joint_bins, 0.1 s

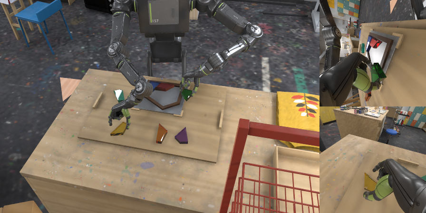R joints 67 5 -64 43 14 -101 144, 663 -211 63, 44 -13 -89, -26 -96 1, 47, tips 15 4 124, 15 89 126, 6 43 74, -10 40 66, -22 39 60. L joints 56 53 -67 105 102 -52 -95, 459 117 81, 49 -28 -83, 50 87 0, 30, tips 15 -15 124, 15 -75 125, 6 -45 62, -10 -43 56, -22 -42 51. Torso joints 453. Base. Camera 1580 54 1111, -70 -5 -71, -3 100 -4

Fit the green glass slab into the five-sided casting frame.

128 128 128 128 128 128 128 125 128 128 128 128 128 128 128 128 128 128 128 128 128 128 128 129 124 129 123 135 117 114 41 128 128 128 128 128 128 128 128 128 128 128 128 128 128 128 128 128 128 128
